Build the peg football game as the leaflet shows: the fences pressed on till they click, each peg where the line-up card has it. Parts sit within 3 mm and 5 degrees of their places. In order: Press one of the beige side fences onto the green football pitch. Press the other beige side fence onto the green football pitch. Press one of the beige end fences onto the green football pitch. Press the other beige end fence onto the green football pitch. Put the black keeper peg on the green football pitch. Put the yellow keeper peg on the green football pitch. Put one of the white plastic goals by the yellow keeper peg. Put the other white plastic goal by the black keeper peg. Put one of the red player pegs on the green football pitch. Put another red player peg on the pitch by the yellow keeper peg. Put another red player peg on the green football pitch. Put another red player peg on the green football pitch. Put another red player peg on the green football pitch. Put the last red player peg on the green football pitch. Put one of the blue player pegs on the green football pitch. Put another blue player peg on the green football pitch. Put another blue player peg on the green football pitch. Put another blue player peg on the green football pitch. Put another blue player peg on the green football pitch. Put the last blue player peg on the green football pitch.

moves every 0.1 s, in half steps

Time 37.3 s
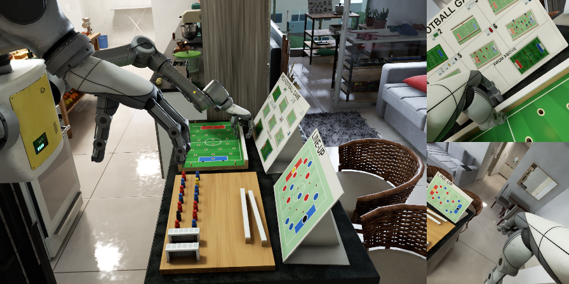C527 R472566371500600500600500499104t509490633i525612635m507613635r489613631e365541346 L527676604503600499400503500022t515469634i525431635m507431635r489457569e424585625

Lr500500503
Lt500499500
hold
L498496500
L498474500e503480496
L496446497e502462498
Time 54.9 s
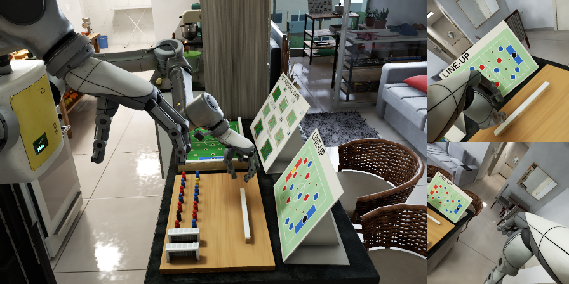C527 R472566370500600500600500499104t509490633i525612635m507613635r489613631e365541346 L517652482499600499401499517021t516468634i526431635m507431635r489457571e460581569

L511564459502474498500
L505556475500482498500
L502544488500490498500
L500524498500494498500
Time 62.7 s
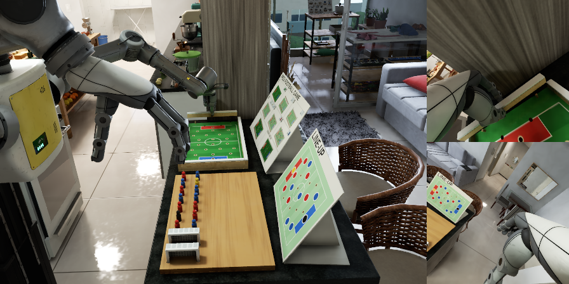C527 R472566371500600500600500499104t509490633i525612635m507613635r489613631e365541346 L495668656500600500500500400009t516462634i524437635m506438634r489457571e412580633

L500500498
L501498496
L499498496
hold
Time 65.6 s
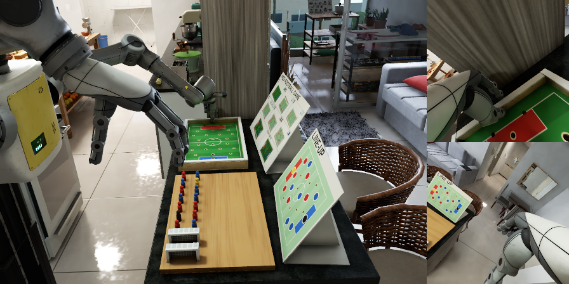C527 R472566370500600500600500499104t509490633i525612635m507613635r489613631e365540346 L495677655503600501495501400007t517461634i530437635m505438634r489456563e413585632

L498520502t506455474r500499498
L498512500t506455474i489520491
L498502500t506455474r500498499
L496496501t506456475i492522490
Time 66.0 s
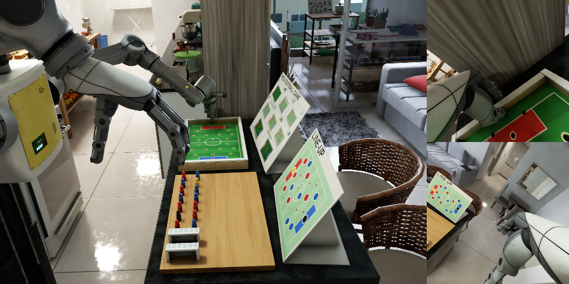C527 R472566370500600500600500499104t509490633i525612635m507613635r489613631e365540346 L495677655502600501495501400007t517461634i524437635m505438634r489455561e413585633

L496490501t506456475i497523489m500521489
Lt506456475
Lt506455474i495521490
Lt505455474
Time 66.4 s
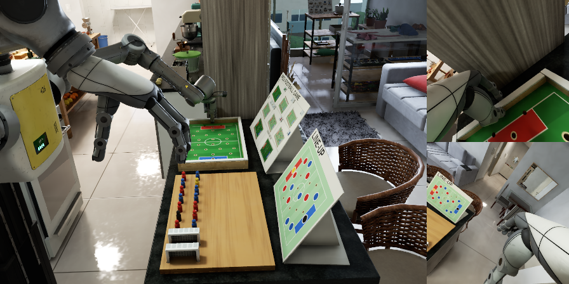C527 R472566371500600500600500499104t509490633i525612635m507613635r489613631e365541346 L495677655502600500495500400007t517461634i526437635m506438634r489454560e412584633

Lt505456474
L498492500t503465483i497517493m499516492
L498494500t501487496i499506498m500506498
L498496500t500501500i500499500m501500500
L498498500m501499500
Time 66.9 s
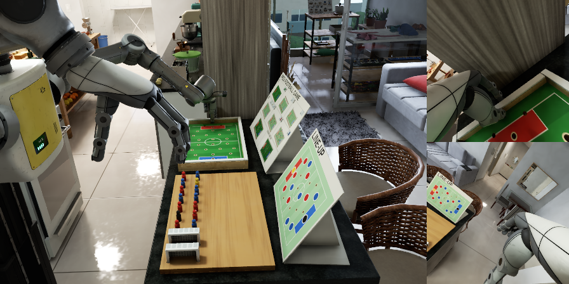C527 R472566371500600500600500499104t509490633i525612635m507613635r489613631e365541346 L495676655502600500495500400011t516464634i526436635m507437635r489454560e412584633

Li500499500
Lt500499500i500499500m499499500
Lt500501500i500497500m499497500
Lt499505499i500495500m500494500r500501503
Li500496500r500502506
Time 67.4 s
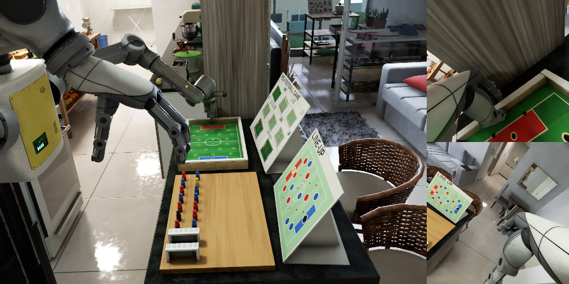C527 R472566371500600500600500499104t509490633i525612635m507613635r489613631e365541346 L495676655502600500495500400017t516466634i526432635m506433635r489454561e412584633

Lt500503500i500499500m501498501r500503507
Lt500500501r500501506
Lr500500504
Lr500500503
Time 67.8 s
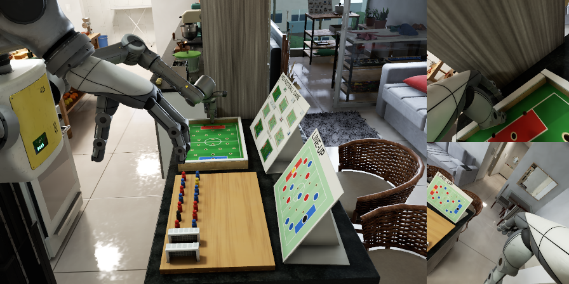C527 R472566371500600500600500499104t509490633i525612635m507613635r489613631e365541346 L495676655502600500495500400021t515468634i526431635m507431635r489456569e412584633

hold
hold
L496468497i500499500m500499500
L498436491500502500500
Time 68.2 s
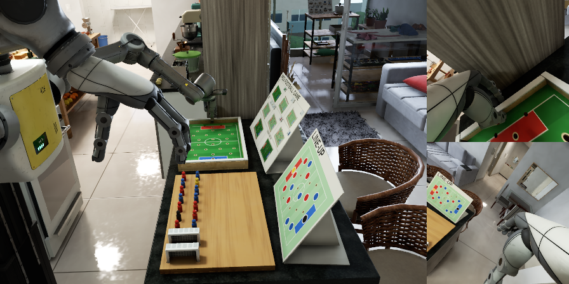C527 R472566371500600500600500499104t509490633i525612635m507613635r489613631e365541346 L495672655503600500495501400021t515468635i526431635m507430636r490457571e411583633

L497426465500508500500
L499436434500514500500e494464501
L500454412500518500500
L503472396500522502500
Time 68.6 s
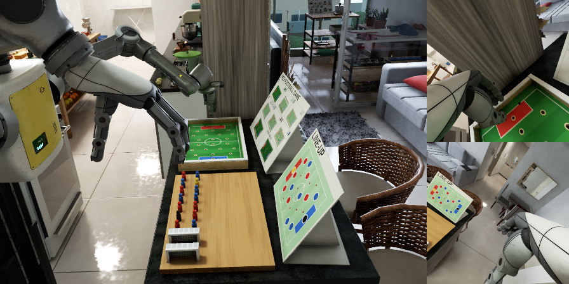C527 R472566371500600500600500499104t509490633i525612635m507613635r489613631e365541346 L495660639503600501483501401022t515468635i526430635m507430636r490457571e408575634

L504486393498524502500
L502494392498524502500
L500500392500524502500e530502484
L502500390500524502500
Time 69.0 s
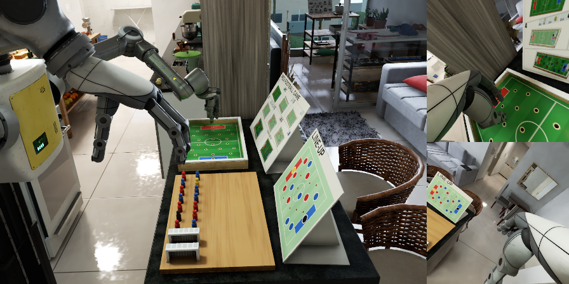C527 R472566371500600500600500499104t509490633i525612635m507613635r489613631e365541346 L496659616502600500466501406022t515468635i526430635m507430636r490457571e412575632

L502498390498524502500
L500498392498524502500
L498500393500524500500e540508476
L496500393500524500500e543508472
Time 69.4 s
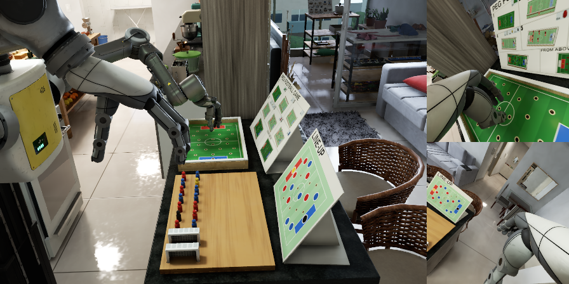C527 R472566371500600500600500499104t509490633i525612635m507613635r489613631e365541346 L497659592502600500449501414022t515468635i526430635m507430636r490457571e420577628

L492500392498524502500e543510470
L490498392498524502500e543512468
L490498394500524500500e547514463
L485500395500524500500e547514459
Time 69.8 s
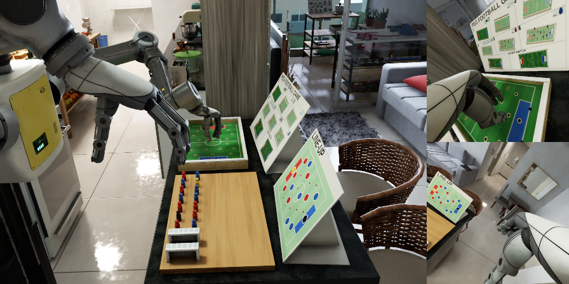C527 R472566370500600500600500499104t509490633i525612635m507613635r489613631e365541346 L495659568501600500434501425022t515468635i526430635m507430636r490457571e429580621

L483498396500524502500
L481498396498524502500
L477500395498524500500
L475500397500522500500e547512442
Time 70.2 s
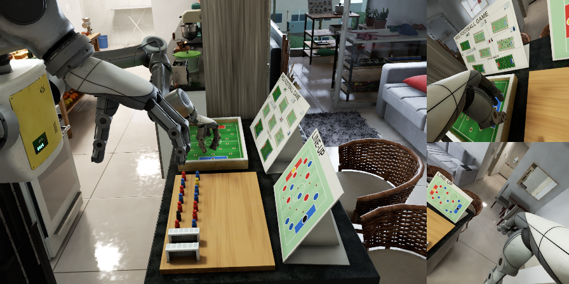C527 R472566370500600500600500499104t509490633i525612635m507613635r489613631e365541346 L491659544501600500422501438022t515468635i526430635m507430636r490457571e439583611

L470500398500524502500e550506439
L470498398500524502500
L468498399500524500500
L466498401498524500500e539514431
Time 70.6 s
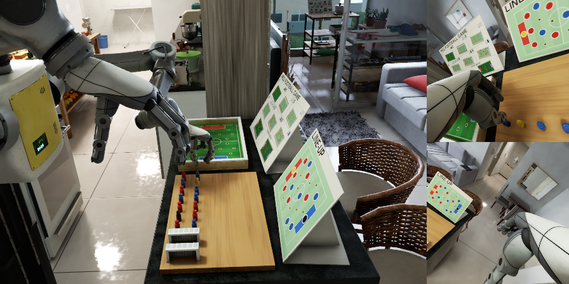C527 R472566370500600500600500499104t509490633i525612635m507613635r489613631e365541346 L485659521500600500412501453022t515468635i526430635m507430636r490457571e449586597

L463498402498524500500e535512430
L461500402500524502500e534510423
L461500402500524502500e531514421
L461500402500524500500e527512418
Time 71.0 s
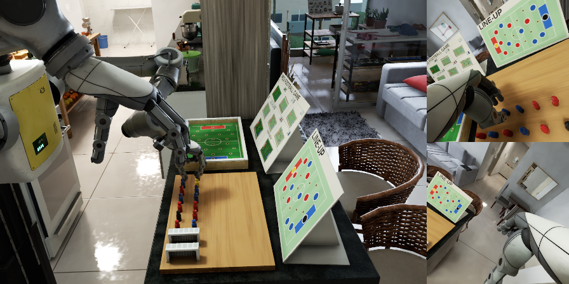C527 R472566370500600500600500499104t509490633i525612635m507613635r489613631e365541346 L477659499500600500405500470022t515468635i526430635m507430636r490457571e457588580

L463502402498522500500e523510419
L463506404498522500500e518516414
L467510415498520500500e513512427
L472514431498518500500e507514436
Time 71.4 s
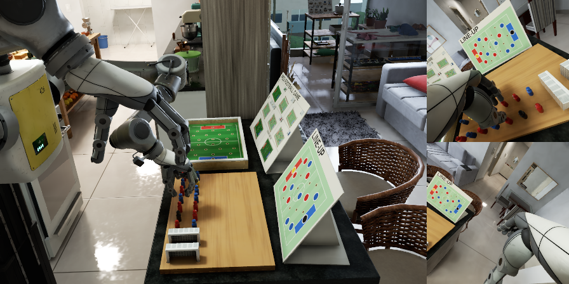C527 R472566370500600500600500499104t509490633i525612635m507613635r489613631e365541346 L470661478500600500401500486022t515468635i526430635m507430636r490457571e461591562

L479520453500512502500
L487524473500508502500
L492516490498504500500
hold
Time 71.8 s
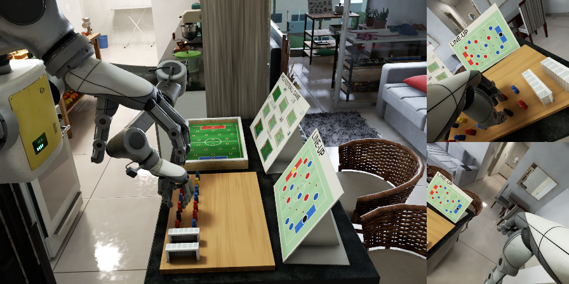C527 R472566370500600500600500499104t509490633i525612635m507613635r489613631e365541346 L468665473500600500400500491022t515468635i526430635m507430636r490457571e462594555

hold
L498498502
hold
hold
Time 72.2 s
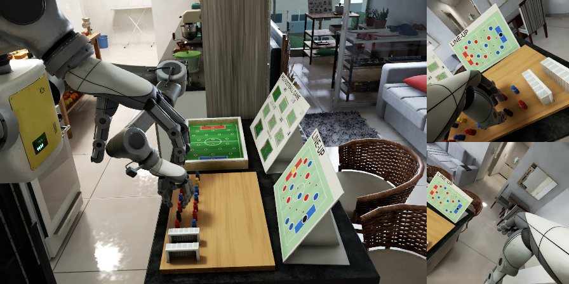C527 R472566370500600500600500499104t509490633i525612635m507613635r489613631e365541346 L468665473500600500400500491022t515468635i526430635m507430636r490457571e462594555

L497498504
L497498505
hold
hold
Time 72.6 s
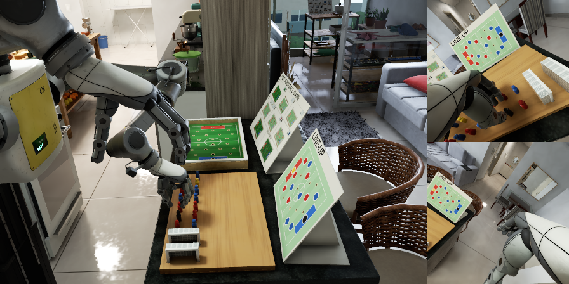C527 R472566370500600500600500499104t509490633i525612635m507613635r489613631e365541346 L468665473500600500400500491022t515468635i526430635m507430636r490457571e462594555

hold
hold
L500518502
L500536502
L500542502
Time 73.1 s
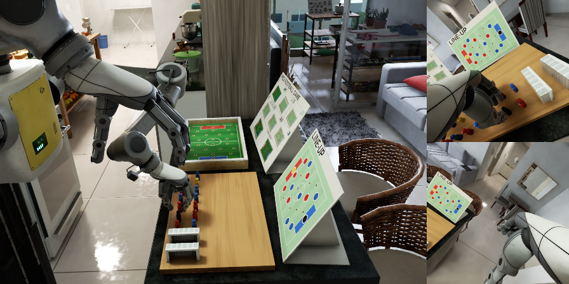C527 R472566370500600500600500499104t509490633i525612635m507613635r489613631e365541346 L468669473500600500400500491022t515468635i526430635m507430636r490457571e461597555

L499540504
L497530504e497516493
L498518502
L498506502
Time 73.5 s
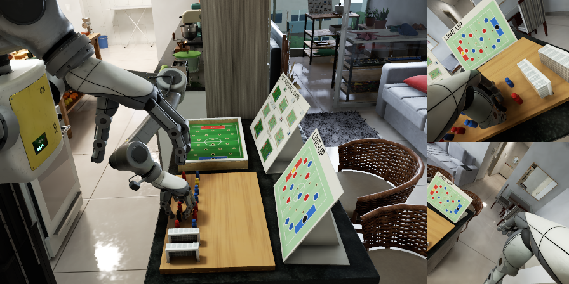C527 R472566370500600500600500499104t509490633i525612635m507613635r489613631e365541346 L468676473500600500400500491022t515468635i526430635m507430636r490457571e461601554

hold
hold
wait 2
Lt501496500i500504500m500504500
Lt501494500i500505500m500506500
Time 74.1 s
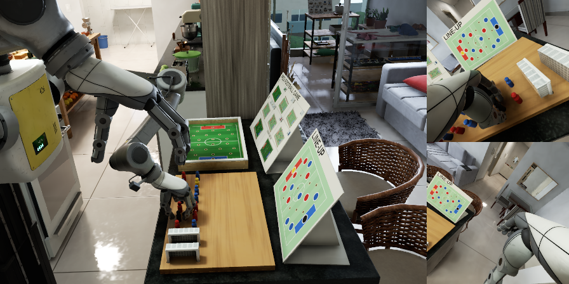C527 R472566370500600500600500499104t509490633i525612635m507613635r489613631e365541346 L468676473500600500400500491020t516467635i526431635m507431636r490457571e461601554

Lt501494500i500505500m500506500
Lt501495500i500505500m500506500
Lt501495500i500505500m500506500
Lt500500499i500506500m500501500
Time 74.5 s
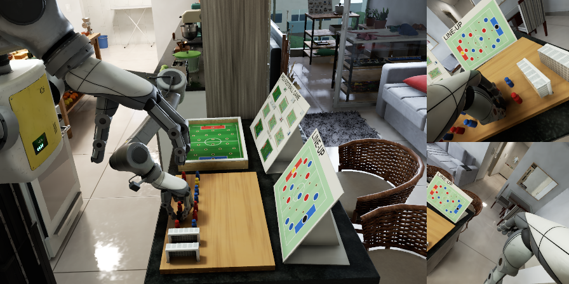C527 R472566370500600500600500499104t509490633i525612635m507613635r489613631e365541346 L468676473500600500400500491008t516462635i526437636m507438636r490457571e461601554

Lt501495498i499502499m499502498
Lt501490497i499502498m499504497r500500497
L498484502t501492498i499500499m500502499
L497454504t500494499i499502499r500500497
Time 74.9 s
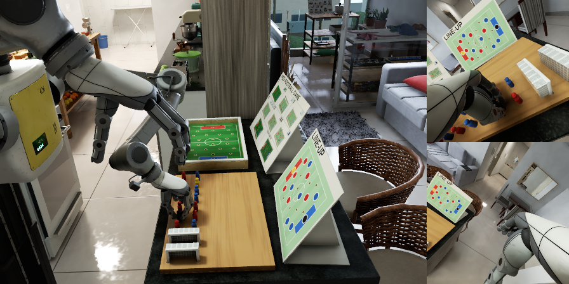C527 R472566370500600500600500499104t509490633i525612635m507613635r489613631e365541346 L468675473500600500400500491007t517460634i526437636m506438635r490456569e461601554

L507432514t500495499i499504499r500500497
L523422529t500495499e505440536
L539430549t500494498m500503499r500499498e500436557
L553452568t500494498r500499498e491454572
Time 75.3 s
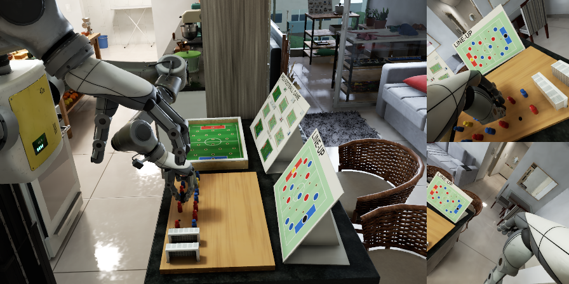C527 R472566370500600500600500499104t509490633i525612635m507613635r489613631e365541346 L473660479500600500400500491007t517461635i526437636m507438635r490456566e461589563

L563472579t500494498e485466581
L566486583t500493498i499505499r500499498
L564494585t500493498
L562494586t500493498i499505498r499499498
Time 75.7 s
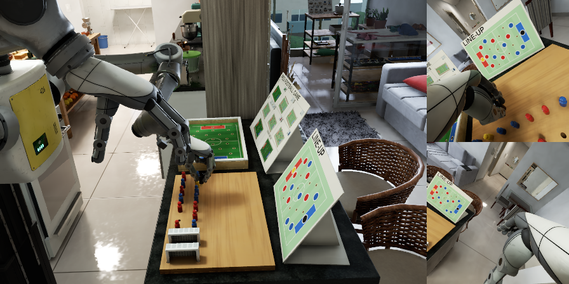C527 R472566370500600500600500499104t509490633i525612635m507613635r489613631e365541346 L488656496500600500400500491007t517461634i526437636m507438635r489455563e457584581

L550498592t500493498e468486575
L541498596t500493498i499504498e464484574
L532498603t500493498e458488575
L521498605t500493498e453486578
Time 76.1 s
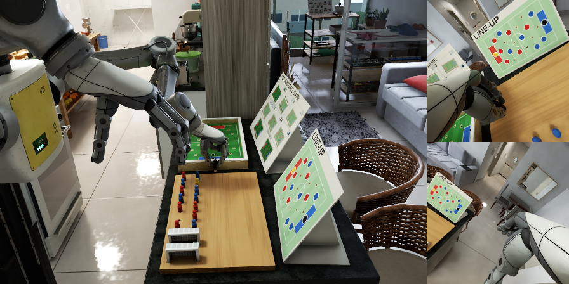C527 R472566370500600500600500499104t509490633i525612635m507613635r489613631e365541346 L498656517500600500400500491007t517461634i526437635m507438635r489454562e449581598

L510498606t500493498
L500498608t500493498
L490500608t500493498
L484502607t500493498e433484568
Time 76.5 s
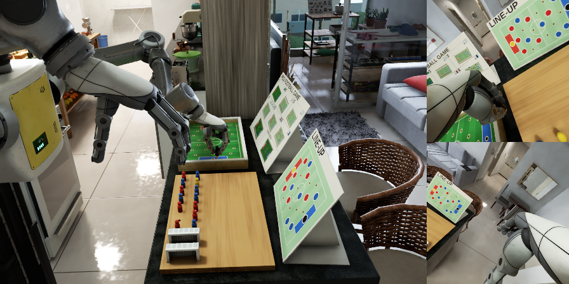C527 R472566370500600500600500499104t509490633i525612635m507613635r489613631e365541345 L498656540500600500400500491007t517461634i526437635m507438635r489454562e435578615

L482508605t500493498e432486561
L481520600t500493498e436496552
L486534585t500493498e451506537
L489548563t500493498
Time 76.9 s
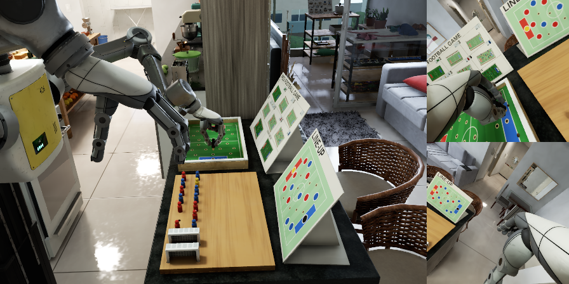C527 R472566371500600500600500499104t509490633i525612635m507613635r489613631e365541346 L495661562500600500400500491007t517461634i526437635m507438635r489454562e421577627

L492550537t500493498
L497544516t499493498
L497532504t499493498
Lt499493498
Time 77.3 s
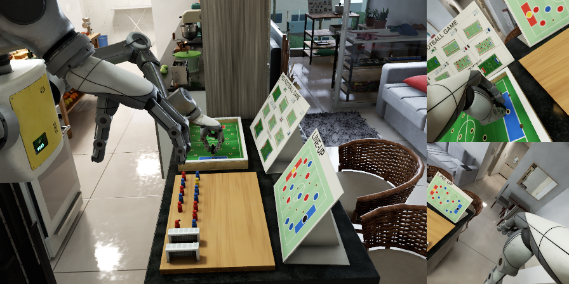C527 R472566371500600500600500499104t509490633i525612635m507613635r489613631e365541346 L494671567500600500400500491007t517461634i526437635m507438635r489454562e419582629

Lt499493498
Lt499493498
Lt499493498
L498502502t499493498
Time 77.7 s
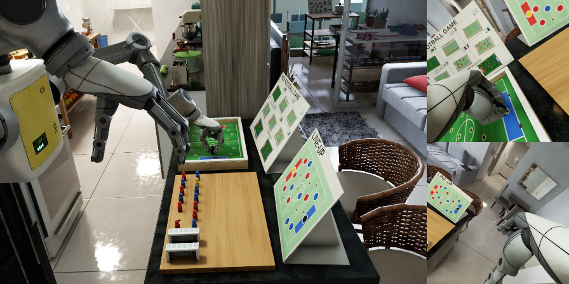C527 R472566370500600500600500499104t509490633i525612635m507613635r489613631e365541346 L494671567500600500400500491007t517461634i526437635m507438635r489454562e419582629

L500504502t499493498
L498508502t499493498
L498512502t499493498
L498518502t499493498
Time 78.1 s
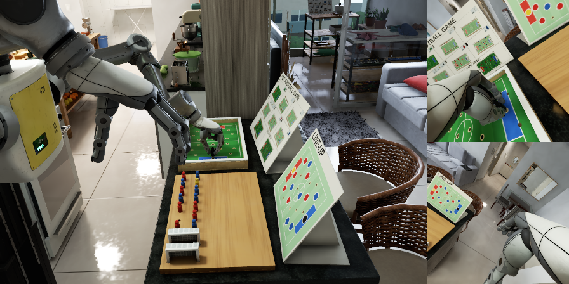C527 R472566370500600500600500499104t509490633i525612635m507613635r489613631e365541346 L494673567500600500400500491007t517461634i526437635m507438635r489454562e419584629

L498520502t499493498
L498516502t499493498
L498506502t499493498
Lt499493498
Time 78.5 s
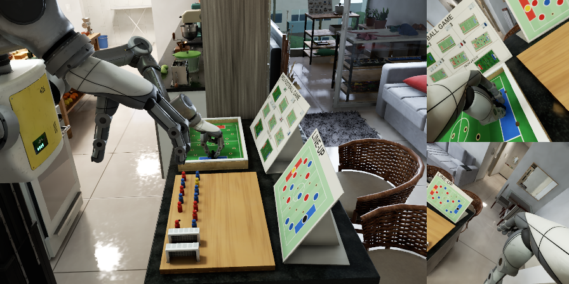C527 R472566370500600500600500499104t509490633i525612635m507613635r489613631e365541346 L494676567500600500400500491006t517461634i526437635m507439635r489454562e420586628

Lt499493498m500502499
Lt499493498
Lt499496499i499502500m500501500
Lt500499500i500500501m500500501
Lt500501500i500499500m500499500
hold
Lt500501499i500499499m500499499
